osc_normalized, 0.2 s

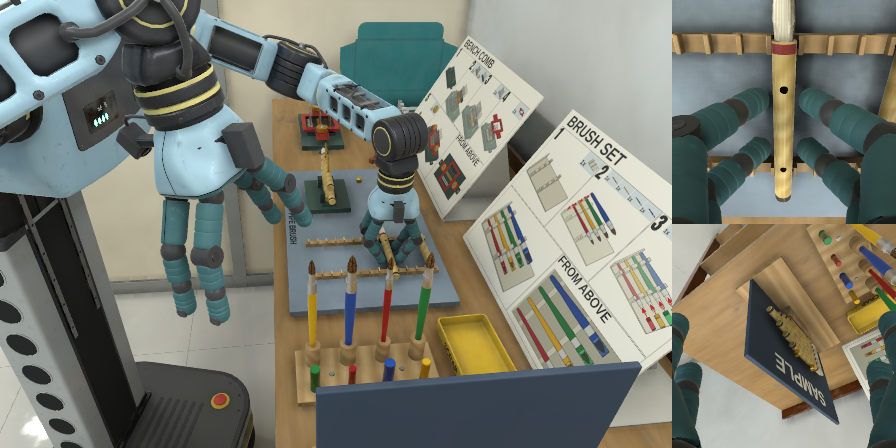R 410 -306 305, 26 0 -97, 33 94 9, 112, tips 19 -66 131, 19 66 131, -19 66 131, -19 -66 131. L 535 75 34, 0 0 -100, 97 25 0, 17, tips 19 17 131, 19 -17 132, -19 -17 131, -19 17 131. Base. Camera 532 -643 583, -11 81 -57, 99 14 2

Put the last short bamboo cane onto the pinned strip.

[0.000, 0.000, 0.000, 0.000, 0.000, 0.000, -1.00, 0.000, 0.000, 0.000, 0.000, 0.000, 0.000, 0.000, 0.000, 0.000, 0.000, 0.000, 0.000, 0.000, 0.000, 0.000, 0.000, 0.000, 0.000, 0.73, 0.000, -0.015, 0.001, 0.000, 0.017, -0.001, 0.000, 0.010, -0.002, 0.000, -0.013, 0.000, 0.000, 0.000, 0.000]
